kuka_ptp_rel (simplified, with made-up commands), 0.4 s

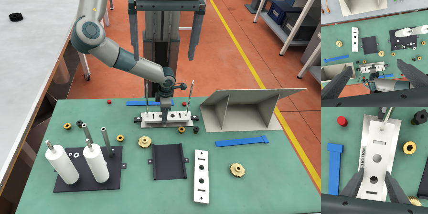R joints 61 13 -118 91 -123 60 5, 445 -20 790, 0 0 -100, 100 0 0, 58. L joints 96 3 -81 70 -88 101 -113, 663 -61 1305, 0 0 -100, 0 -100 0, 128. Torso joints 937. Base. Camera 1111 -111 1602, -67 7 -74, 7 100 4

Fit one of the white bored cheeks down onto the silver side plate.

R: PTP_REL {A1 -0.42, A2 -0.17, A3 -0.02, A4 -0.84, A5 -0.03, A6 -0.37, A7 -0.43}
R: GRIP(47.5)
L: PTP_REL {A1 -0.01, A2 -0.06, A3 -0.02, A4 -0.22, A5 -0.02, A6 0.00, A7 -0.16}
